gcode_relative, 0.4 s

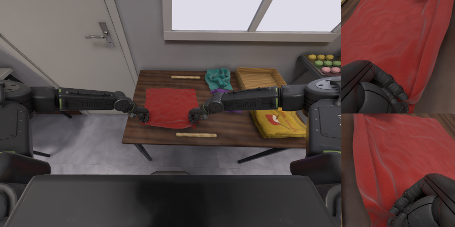R 428 -128 783, -34 1 -94, 68 69 -24, 0, tips 13 35 103, 17 47 105, 3 45 105, -10 39 102, -23 42 92. L 434 152 782, -35 1 -94, -69 68 26, 0, tips 13 -36 103, 18 -48 105, 3 -45 105, -10 -41 102, -23 -43 92. Base. Head 0 58. Camera 123 0 1368, 53 0 -85, 0 -100 0

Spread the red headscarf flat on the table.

T1 G91 G1 X-0.5 Y0.0 Z-0.6
T1 M100 (middle) 0.8 -1.4 0.1
T2 G91 G1 X-0.2 Y0.2 Z-0.5 A0.0 B-0.4 C-0.5 S0.0
